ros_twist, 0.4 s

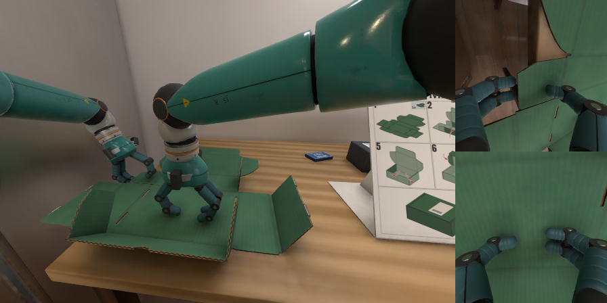R 460 132 2, 1 0 -100, 1 -100 0, 41, tips 0 -30 130, 12 29 131, -12 28 130. L 589 333 -9, 1 -44 -90, -1 -90 44, 42, tips 0 30 129, 12 -29 131, -12 -29 131. Base. Head 8 23. Camera 198 12 272, 91 13 -39, 14 -99 0

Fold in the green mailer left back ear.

right_twist: {linear: {x: 0.000, y: 0.000, z: 0.001}, angular: {x: 0.00, y: 0.00, z: 0.00}}
right_gripper: {position: 0.048}
right_thumb: {thumb_x: 0.000, thumb_y: 0.000, thumb_z: 0.000}
right_index: {index_x: 0.000, index_y: 0.000, index_z: 0.000}
right_middle: {middle_x: 0.000, middle_y: 0.003, middle_z: 0.001}
left_twist: {linear: {x: 0.003, y: -0.032, z: 0.038}, angular: {x: 0.10, y: 0.01, z: 0.00}}
left_gripper: {position: 0.042}
left_thumb: {thumb_x: 0.000, thumb_y: 0.000, thumb_z: 0.000}
left_index: {index_x: 0.000, index_y: 0.000, index_z: 0.000}
left_middle: {middle_x: 0.000, middle_y: 0.000, middle_z: 0.000}
cmd_vel: {linear: {x: 0.000, y: 0.000}, angular: {z: 0.000}}
head: {pan: 0.00, tilt: 0.00}
